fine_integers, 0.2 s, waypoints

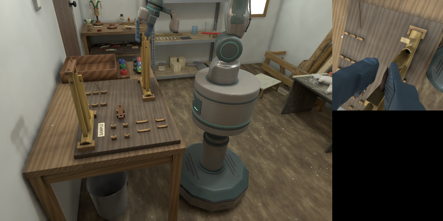R 435 -88 1035, 35 2 -94, -94 -6 -35, 15. Base. Camera 515 975 1356, -15 -81 -56, -98 18 2
43475,-8832,103501,-20894,19578,-3568,1500,0,0,0

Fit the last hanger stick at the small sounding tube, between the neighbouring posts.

43400,-9072,103388,-20889,19572,-3580,1500,-1,-1,-1
